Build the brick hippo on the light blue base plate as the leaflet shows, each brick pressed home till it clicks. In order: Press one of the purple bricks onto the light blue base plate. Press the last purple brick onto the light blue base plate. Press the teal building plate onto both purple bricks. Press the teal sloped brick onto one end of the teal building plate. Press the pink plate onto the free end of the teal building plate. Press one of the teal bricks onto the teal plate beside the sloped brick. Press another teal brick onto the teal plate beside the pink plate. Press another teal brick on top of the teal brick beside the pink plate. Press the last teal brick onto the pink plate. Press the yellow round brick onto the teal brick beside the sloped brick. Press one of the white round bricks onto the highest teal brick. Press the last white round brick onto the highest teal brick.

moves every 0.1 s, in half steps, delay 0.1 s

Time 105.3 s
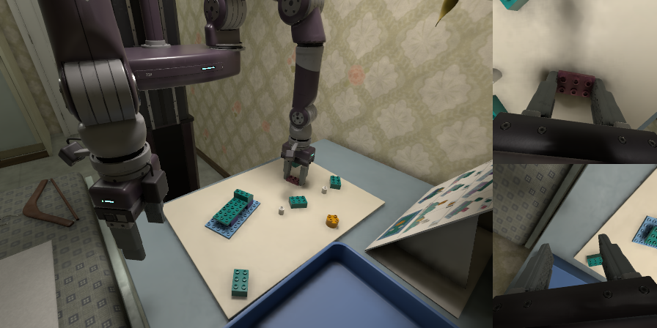C533 R460580316500600500511500599064e443463346 L543622413500600500422500563047e534495422

L472444476
L446440455500498500500
L426446439502496502500e430454460
L416456429502496502500e420464460
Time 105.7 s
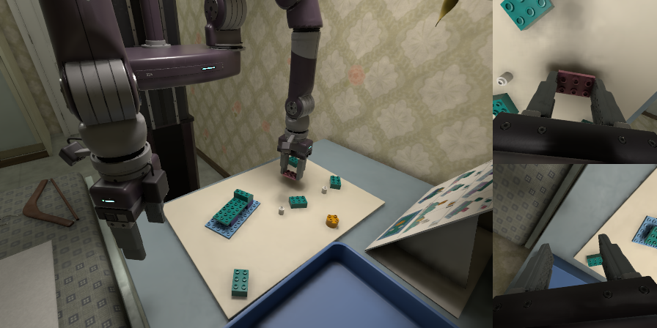C533 R460580316500600500511500599064e443463346 L537612408501600499422501563047e528486418

L413468426500496502500e422478460
L411474423500496502500e425486459
L413480424500496502500e428494459
L411486425500496502500e430498462
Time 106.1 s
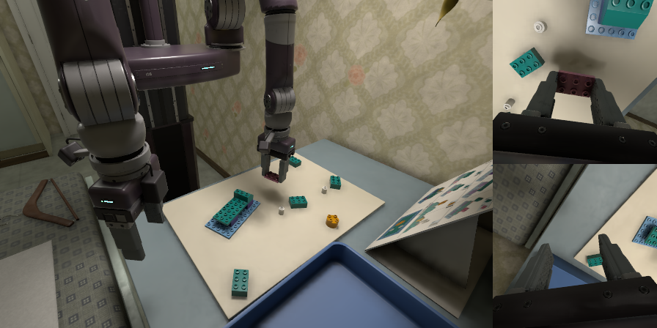C533 R460580316500600500511500599064e443462346 L520605393501600500420501560047e512480409

L411492425500496502500
L411498423500496502500
L411506425500496502500
L413516426498496502500
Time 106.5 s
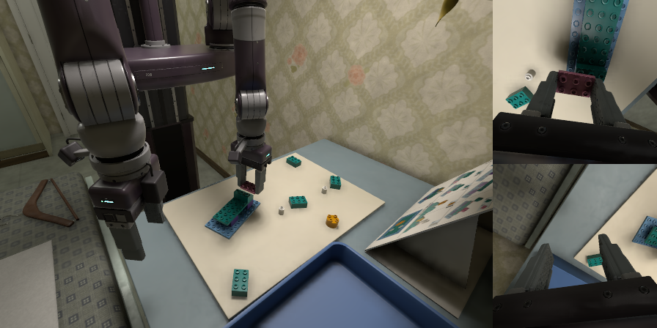C533 R460580316500600500511500599064e443463346 L503603377501600501418501558047e497481402

L426528439498496502500
L451538460
L474532479
L491516494
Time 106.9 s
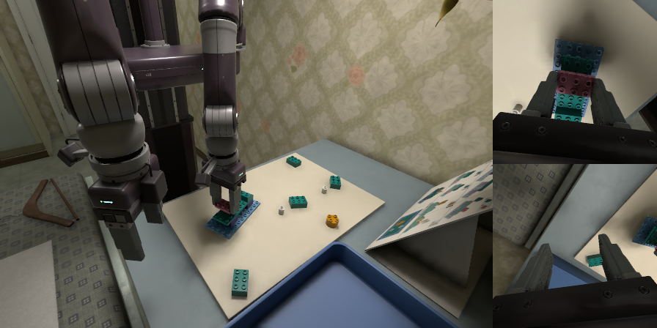C533 R460580315500600500511500599064e443463346 L488609364501600501417501556047e487489396

hold
L499500504
hold
L500502500500498502500
